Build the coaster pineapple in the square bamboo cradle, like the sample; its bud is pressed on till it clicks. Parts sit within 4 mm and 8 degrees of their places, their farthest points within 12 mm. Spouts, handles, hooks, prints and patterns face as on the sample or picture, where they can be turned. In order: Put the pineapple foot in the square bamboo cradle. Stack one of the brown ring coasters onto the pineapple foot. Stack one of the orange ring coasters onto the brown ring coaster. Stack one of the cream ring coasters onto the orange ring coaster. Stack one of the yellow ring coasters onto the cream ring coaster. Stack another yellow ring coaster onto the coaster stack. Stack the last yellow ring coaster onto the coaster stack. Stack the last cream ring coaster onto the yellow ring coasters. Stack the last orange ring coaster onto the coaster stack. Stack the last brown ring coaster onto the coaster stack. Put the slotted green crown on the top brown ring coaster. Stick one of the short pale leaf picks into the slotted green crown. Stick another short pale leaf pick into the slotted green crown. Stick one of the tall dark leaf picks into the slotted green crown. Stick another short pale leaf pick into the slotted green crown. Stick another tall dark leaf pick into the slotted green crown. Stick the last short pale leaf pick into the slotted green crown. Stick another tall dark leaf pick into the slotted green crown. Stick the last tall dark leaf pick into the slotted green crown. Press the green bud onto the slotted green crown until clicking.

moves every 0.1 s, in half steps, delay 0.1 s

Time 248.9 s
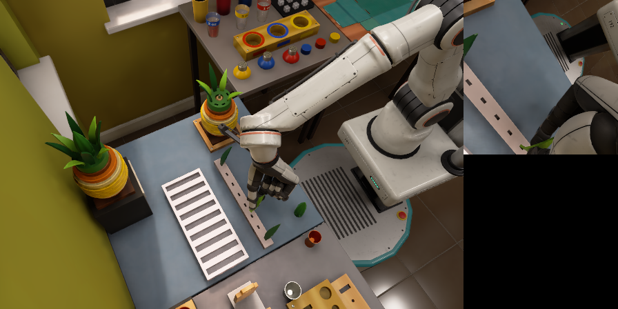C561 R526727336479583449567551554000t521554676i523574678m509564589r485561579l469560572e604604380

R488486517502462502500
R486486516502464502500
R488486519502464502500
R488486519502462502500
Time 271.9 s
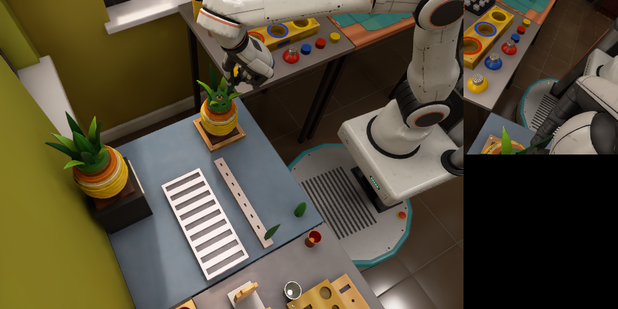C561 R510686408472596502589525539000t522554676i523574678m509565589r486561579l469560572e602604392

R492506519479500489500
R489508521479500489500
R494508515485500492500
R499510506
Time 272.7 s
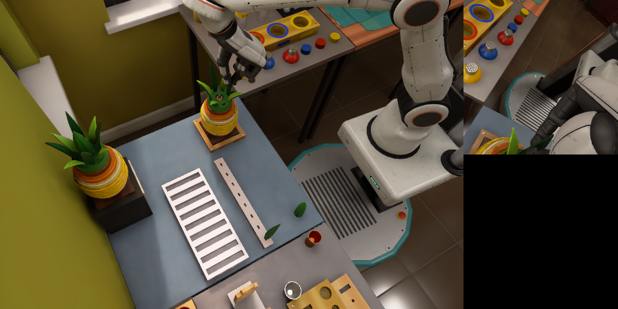C561 R508689411480597486591523534000t522554676i524574678m509565589r486561579l469560572e594608396

R502500500t501506498i501494498
R502498500t500499500i500499500
Ri500501500
Rt500499500i500502500
Rt501499500i500502500
R502496500t500498500i499503500
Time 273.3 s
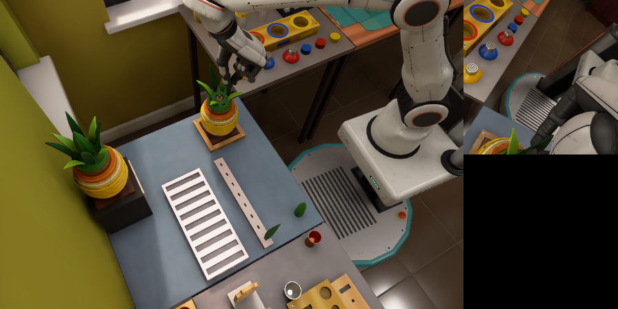C561 R508689411481597486591523535000t522552676i523575678m509565589r486561579l469560572e595608396

R506488503t500491500i498512500m500497504r500500504l501498504
R509478505t500485500i498518500m500500506r500498505l500499505
R513470506t500485501i499517500m500499509r500497510l501497508
R515466506t499492501i499510500m500499505l500499505
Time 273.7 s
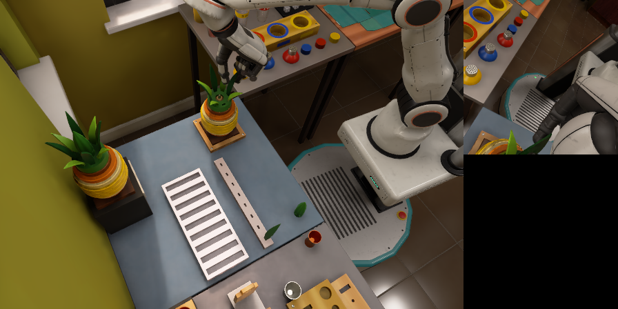C561 R509686412480597486591523535011t522543676i522587678m509563593r486560583l469558575e596607396

R519460508t499498500m500500503r500500505
R524460503t500501500m500500503r500500503l500500502
R529480478498500500500r500500503l501500502
R531506446m500500503l501500502
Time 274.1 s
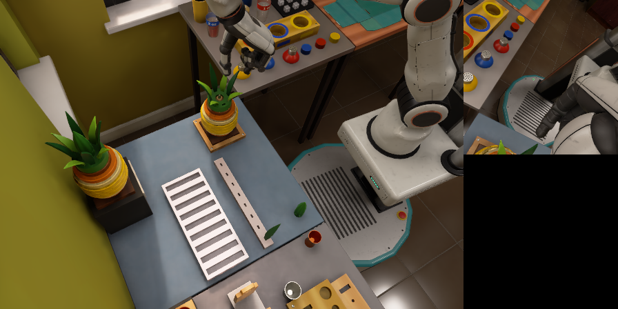C561 R512678413480597486591524535023t521536676i521597678m509563600r486558591l469557581e600605396

R532530423498498500500m500500503r500500502l501499502
R532542409496496499500m500500503
R532544405m500500503
R535542404496498499500l500499501
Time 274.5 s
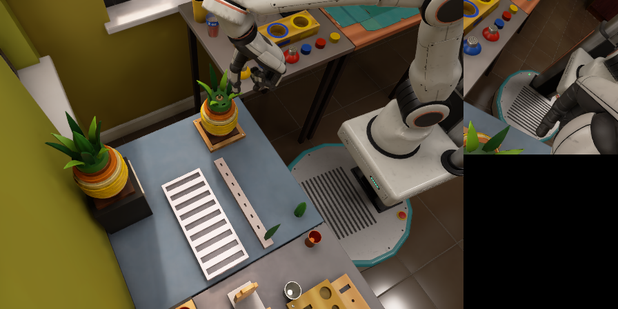C561 R520685395480597484590524536022t521536677i521597678m509562604r486557594l470556584e607602391

R535538404494496499500
R535536402
R533532401494498499500
R535532400494498501500
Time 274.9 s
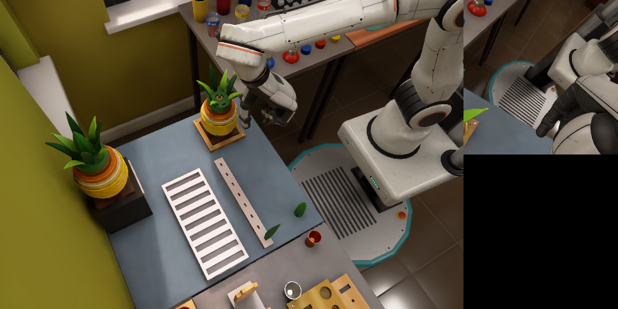C561 R527694374481596482590525537022t521536677i521597678m509562605r486557594l469555584e610601387

R535532402494496501500
R533532403494496499500
R533534401494496499500
R533536401494496499500
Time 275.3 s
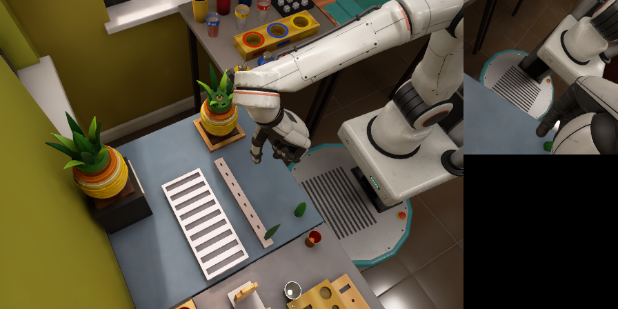C561 R533700355481596480589526538022t521536677i521597678m509562605r486557594l469555585e611601384

R533536403494498499500
R532536405492498499500
R530534411492496501500
R526530421
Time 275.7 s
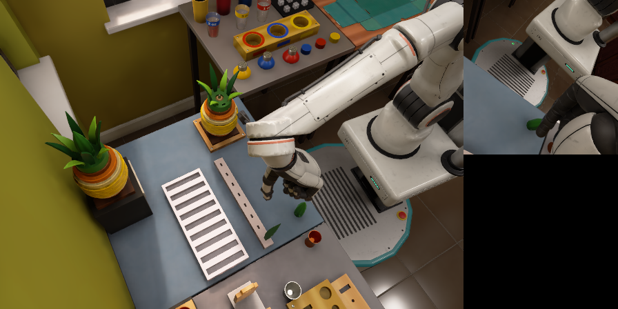C561 R539709333481596477588527539022t521536677i521597678m509562605r486557594l469555585e609603377

R519522444
R513512465496498499500
R504504486
R500500498
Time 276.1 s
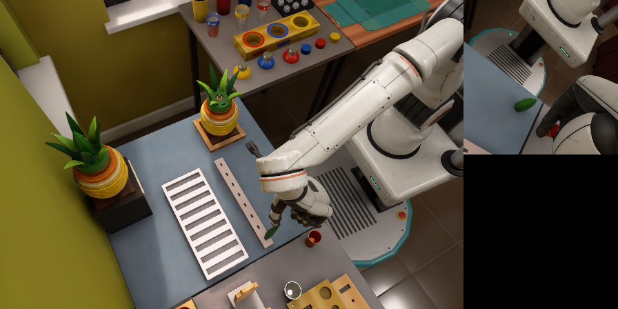C561 R544714319481595475587528540022t521536677i521597678m509562605r486557594l469555585e608605372

hold
hold
R502498502498500500500
R500500502
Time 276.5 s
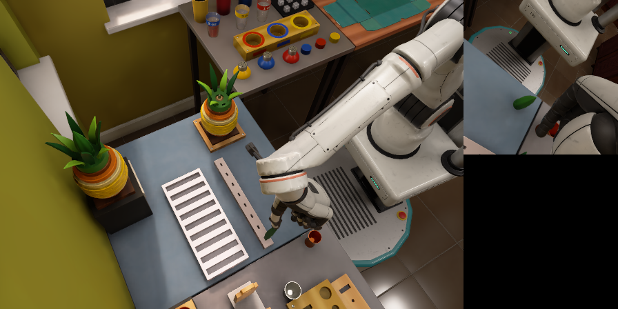C561 R544715319481595474587528540022t521536677i521597678m509562605r486557594l469555585e607605372

R496506501
R490514501t500503500i500497500
R486524498t500505500i500495500
R482528496t500505500i500495500
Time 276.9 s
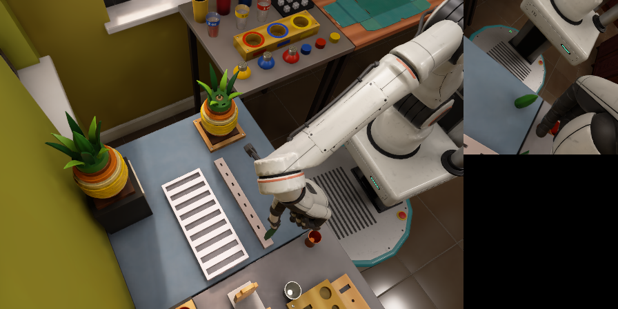C561 R543716318482595474587528540021t522537677i521597678m509562605r486557594l469555585e606606371

R484528496t500504500i500495500
R486526496t499504500i500495500
R489524495t499504500i500495500
R489522495t500504500i501495500
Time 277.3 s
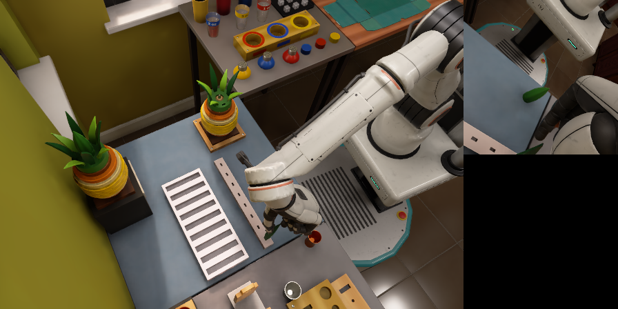C561 R539723317482595474587528540012t521543677i522590678m509562605r486557594l469555585e601608368

R490520497t500504500i500495500
R492516497t500504500i500495500
R498508500t500504500i500495500
R500502500498498500500t500504500i501494500
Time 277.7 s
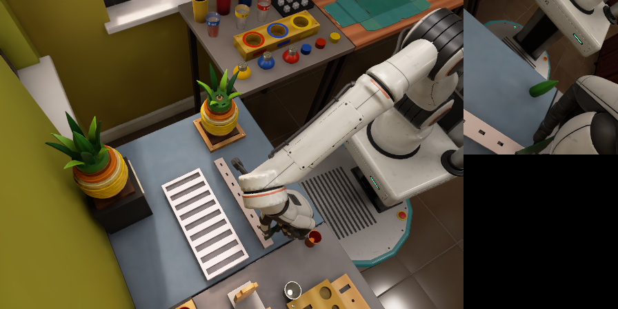C561 R536728316482595474587528540003t521548677i522583678m509562605r486557594l469555585e598611366

Rt500505500i501494500
Rt500505500i501494500
Rt500505500i501495500
Rt500501500i500498500
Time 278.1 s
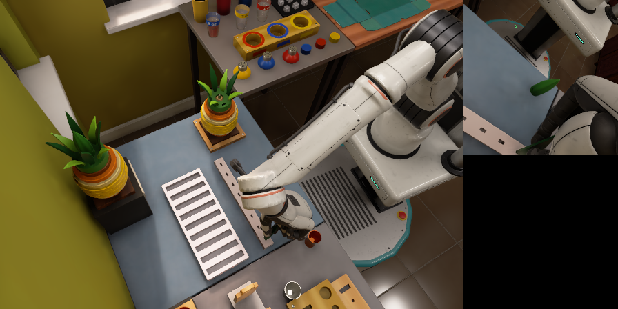C561 R536728316482595473587528540000t521553677i523577679m509562605r486557594l469555585e598611366

Rt501504498i501494497m500500499r500500499l501500499
R502498502t501509497i502489496m500499495r500500496l501501496
Rt502515495i502490496
Rt502517495i501493497m500500495r500500496l501501496
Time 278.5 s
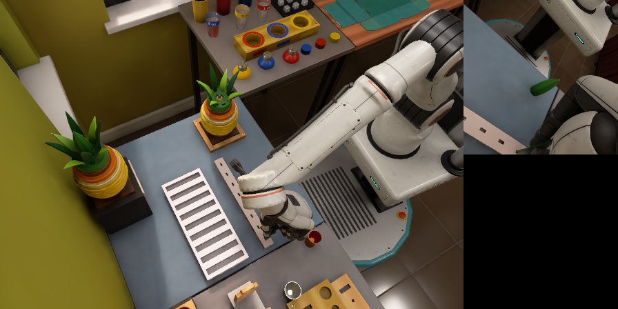C561 R536728316482595473587528540000t521552677i524572678m509562603r486557592l470555583e598611366

Rt502515495m500500495r500500496l501501497
Rr500500496l501501497
Rm500500496r500501496l500501497
Ri501494497m500500496r500501496l500501497
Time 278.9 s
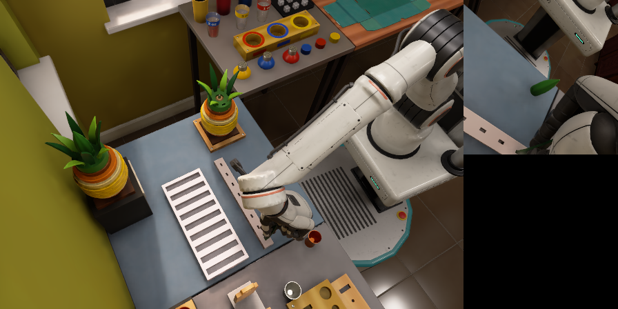C561 R536728316482595473587528540000t521552677i524571678m509562596r486557586l470557577e598611366

hold
Ri501494497m500501496r499501496l500501497
R501498504
hold
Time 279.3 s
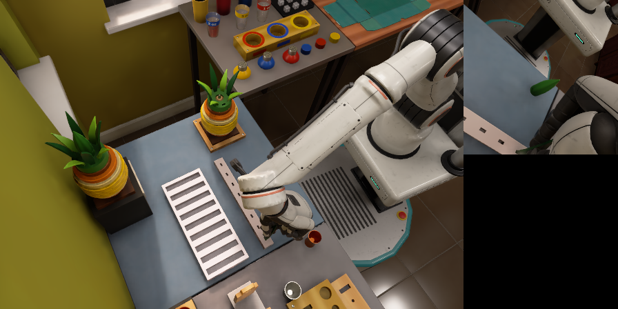C561 R536728316482595473587528540000t521552677i524571678m509562592r486558583l470558574e598611366

Ri501494497m500501498r500502498l500501499
hold
hold
R502488502
R501480504
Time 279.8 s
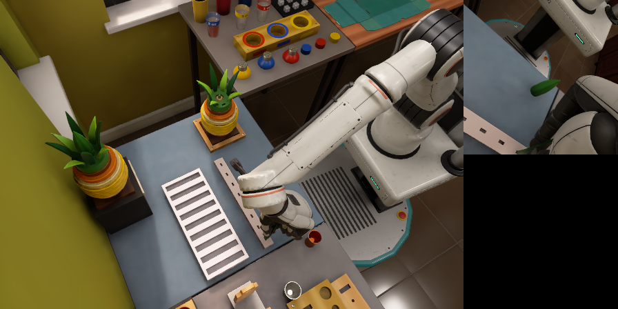C561 R536728316482595473587528540000t521552677i524571678m509564589r486560580l469560572e598611366

R501474504
R501476506500496500500
R496480512502486500500
R492486519502478500500
